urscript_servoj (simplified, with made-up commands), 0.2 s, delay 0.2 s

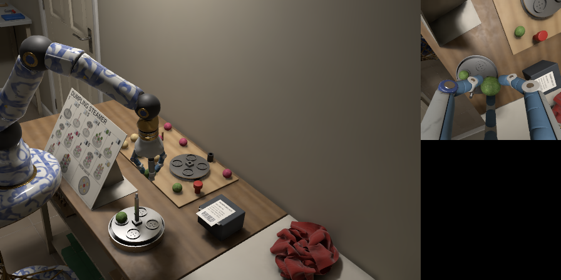R joints 54 24 5 93 4 62 4, 389 -348 1067, 9 6 -99, 57 -82 0, 31, tips 0 -24 146, 21 12 146, -20 11 146. Torso joints 577. Base. Camera -181 -1222 1861, 58 62 -53, 77 -64 9
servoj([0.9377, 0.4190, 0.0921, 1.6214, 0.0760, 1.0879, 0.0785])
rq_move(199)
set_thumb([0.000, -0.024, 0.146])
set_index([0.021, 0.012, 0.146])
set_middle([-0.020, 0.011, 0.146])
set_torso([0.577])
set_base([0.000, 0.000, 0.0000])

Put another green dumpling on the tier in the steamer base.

servoj([1.0876, 0.4014, 0.0283, 1.6337, 0.1000, 1.1138, -0.0824])
rq_move(225)
set_thumb([0.000, -0.021, 0.145])
set_index([0.018, 0.010, 0.145])
set_middle([-0.017, 0.009, 0.145])
set_base([0.000, 0.000, 0.0001])
